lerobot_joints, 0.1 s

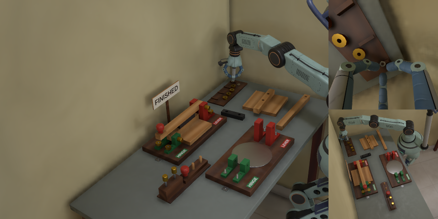R joints 39 63 28 9 76 35, 550 -438 38, 8 -1 -100, 27 -96 4, 18, tips 0 -18 133, 14 8 133, -15 8 132. Torso joints 181. Base. Camera 45 1612 1150, 36 -77 -52, -92 -37 -9
{"j1.pos": 38.6, "j2.pos": 63.2, "j3.pos": 27.7, "j4.pos": 9.3, "j5.pos": 76.5, "j6.pos": 34.7, "grip.pos": 13, "thumb_x.pos": 0.0, "thumb_y.pos": -17.6, "thumb_z.pos": 133.2, "index_x.pos": 14.5, "index_y.pos": 8.1, "index_z.pos": 132.5, "middle_x.pos": -14.8, "middle_y.pos": 8.3, "middle_z.pos": 132.4, "t1.pos": 181.0, "forward.pos": 0.0, "left.pos": 0.0, "turn_left.pos": 0.0}

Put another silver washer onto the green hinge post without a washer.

{"j1.pos": 38.5, "j2.pos": 62.7, "j3.pos": 29.1, "j4.pos": 9.3, "j5.pos": 75.3, "j6.pos": 34.8, "grip.pos": 13, "thumb_x.pos": 0.0, "thumb_y.pos": -17.4, "thumb_z.pos": 133.3, "index_x.pos": 13.6, "index_y.pos": 7.5, "index_z.pos": 132.5, "middle_x.pos": -14.2, "middle_y.pos": 7.8, "middle_z.pos": 132.3, "t1.pos": 181.0, "forward.pos": 0.0, "left.pos": 0.0, "turn_left.pos": 0.0}
